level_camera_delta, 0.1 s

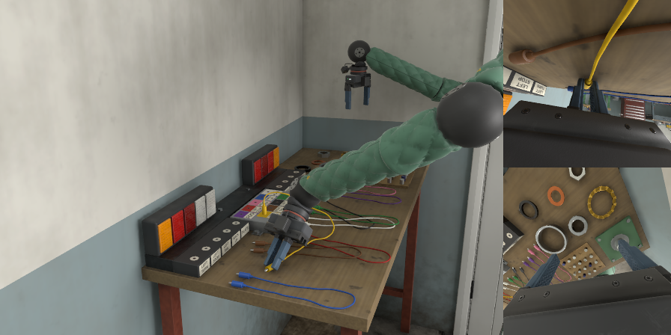R 418 349 1950, 0 100 0, 74 0 67, 110. L 34 589 1083, -46 71 -54, 76 0 -66, 13. Camera 604, -1 30 96, 100 3 0

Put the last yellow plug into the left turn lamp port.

R500500500500500500500 L500476500503499502487
